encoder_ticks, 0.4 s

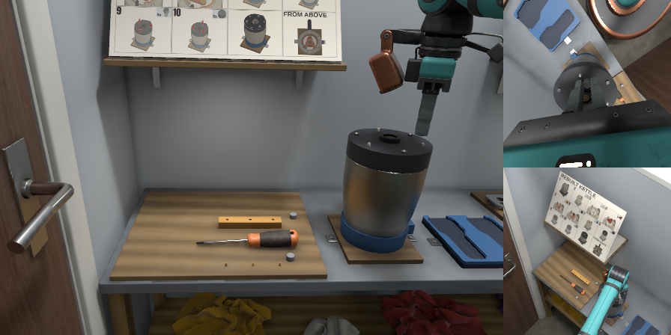R joints -31 -19 108 0 91 -50, 405 204 266, 0 0 -100, -99 17 0, 14. Base. Camera -269 351 451, 89 22 -41, 25 -97 3
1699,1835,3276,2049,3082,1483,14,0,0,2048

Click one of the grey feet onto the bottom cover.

1718,1839,3287,2045,3065,1464,7,0,0,2048
